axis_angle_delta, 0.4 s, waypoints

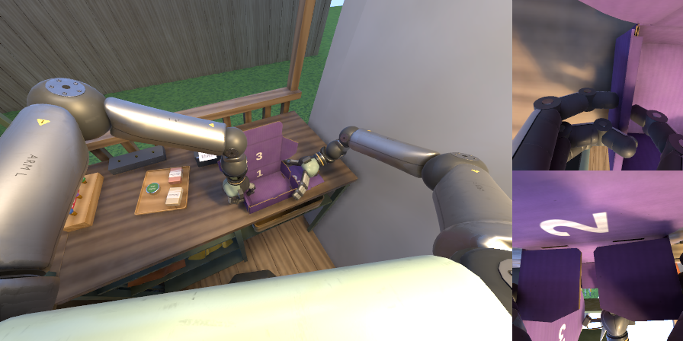R 521 -188 43, -15 85 -50, -98 -18 -1, 126, tips 0 -94 132, 23 91 135, 0 92 134, -23 92 134. L 456 21 49, 6 4 -100, 26 -96 -2, 5, tips 0 44 141, 23 11 126, 0 21 98, -23 12 126. Base. Head -7 53. Camera 129 -11 655, 59 -7 -80, -12 -99 0

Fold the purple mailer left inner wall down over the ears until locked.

right position: 0.0 0.0 0.0; thumb: 0.0 -0.1 0.0; index: 0.0 0.1 -0.1; middle: 0.0 0.1 0.0; ring: 0.0 0.0 0.0
left position: 0.0 0.1 0.2; rotation: 0.98 0.21 -0.04 0.9; gripper: 0.0; thumb: 0.0 -1.7 -0.2; index: 0.0 0.9 -1.0; middle: 0.0 0.0 0.1; ring: 0.0 1.0 -1.0
base: 0.0 0.0 0.0
head: -0.1 0.1
